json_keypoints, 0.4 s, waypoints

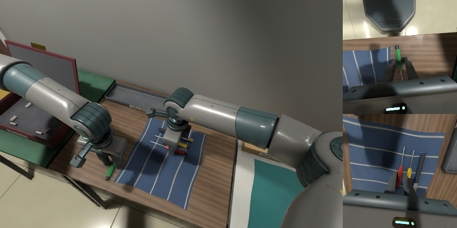R 584 -92 17, 0 0 -100, 100 -1 0, 21. L 449 90 18, 0 0 -100, -11 99 0, 32. Base. Camera 265 -151 639, 60 15 -79, 33 -94 7
{"right": {"points": [583.8, -91.3, 137.5, 562.9, -91.5, 17.5, 604.3, -91.7, 17.4]}, "left": {"points": [448.9, 90.0, 138.3, 445.9, 116.1, 18.3, 451.4, 64.1, 18.3]}, "base": [0.0, 0.0, 0.000]}

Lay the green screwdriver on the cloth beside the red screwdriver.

{"right": {"points": [583.6, -91.4, 137.5, 562.7, -91.6, 17.6, 604.1, -91.8, 17.5]}, "left": {"points": [448.3, 90.5, 133.5, 445.5, 116.5, 13.5, 451.1, 64.4, 13.5]}}
